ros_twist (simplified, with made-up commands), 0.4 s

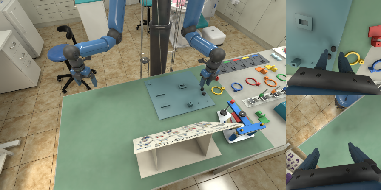R 492 -397 142, 0 0 -100, 0 100 0, 94. L 341 333 68, 0 0 -100, -45 89 0, 35. Base. Camera 1016 54 761, -61 -13 -79, -15 99 -4

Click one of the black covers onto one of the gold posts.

right_twist: {linear: {x: 0.000, y: 0.000, z: 0.000}, angular: {x: 0.00, y: 0.00, z: 0.00}}
right_gripper: {position: 0.094}
left_twist: {linear: {x: -0.004, y: -0.005, z: -0.022}, angular: {x: 0.00, y: 0.00, z: 0.00}}
left_gripper: {position: 0.035}
cmd_vel: {linear: {x: 0.000, y: 0.000}, angular: {z: 0.000}}
